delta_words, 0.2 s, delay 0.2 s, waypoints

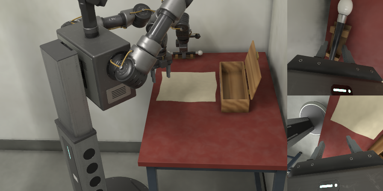R -5 1027 1669, 0 100 0, 89 0 46, 70. L 144 1159 2147, 5 91 40, -11 41 -91, 45. Base. Camera 1190, -5 56 83, 100 9 0

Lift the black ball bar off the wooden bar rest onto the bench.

R right 0 ccw 1 L away 1 ccw 1 close 39 B500500500
